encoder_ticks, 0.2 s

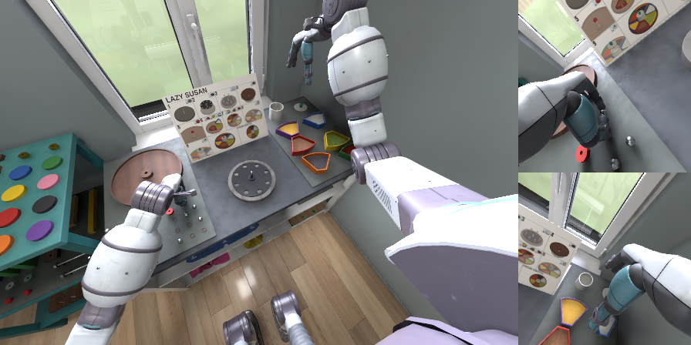R joints 68 32 -1 96 33 -99 4, 808 -437 323, -1 0 -100, 100 0 -1, 119, tips 21 -14 152, 30 130 154, 6 130 155. L joints 35 29 -28 119 8 -80 37, 618 154 6, 0 1 -100, -100 0 0, 4, tips 24 -39 132, 27 -73 134, 9 -54 89. Torso joints 436. Base. Head -22 56. Camera 202 -26 673, 51 -20 -83, -37 -93 0
2825,2416,2042,3142,2419,920,2089,119,21,-14,152,30,130,154,6,130,155,2447,2379,1726,3404,2138,1138,2471,4,24,-39,132,27,-73,134,9,-54,89,436,0,0,2048,1803,2691

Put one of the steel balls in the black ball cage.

2825,2416,2042,3142,2419,920,2089,119,21,-14,152,30,130,154,6,130,155,2449,2379,1726,3407,2140,1132,2470,0,24,-42,132,27,-70,135,9,-54,86,436,0,0,2048,1805,2691
